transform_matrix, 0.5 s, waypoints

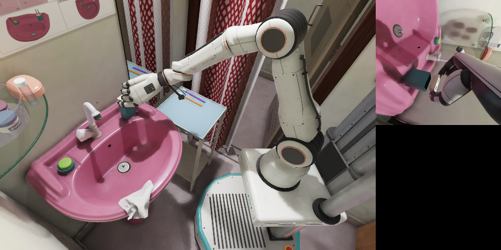R 686 -340 923, 71 -46 -54, 56 83 2, 34, tips 22 28 176, 21 104 178, 9 65 89, -15 60 80, -31 60 72. Base. Camera 478 379 1572, -8 -65 -75, -100 4 7
matrix: -0.439 0.555 0.706 0.686 0.313 0.832 -0.459 -0.340 -0.842 0.020 -0.539 0.923; gripper: 0.034; thumb: 0.022 0.028 0.176; index: 0.021 0.104 0.178; middle: 0.009 0.065 0.089; ring: -0.015 0.060 0.080; little: -0.031 0.060 0.072
base: 0.000 0.000 0.000

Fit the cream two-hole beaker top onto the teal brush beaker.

matrix: -0.349 0.568 0.745 0.685 0.313 0.820 -0.479 -0.341 -0.883 0.067 -0.464 0.911; gripper: 0.019; thumb: 0.022 0.043 0.174; index: 0.023 0.088 0.175; middle: 0.009 0.064 0.089
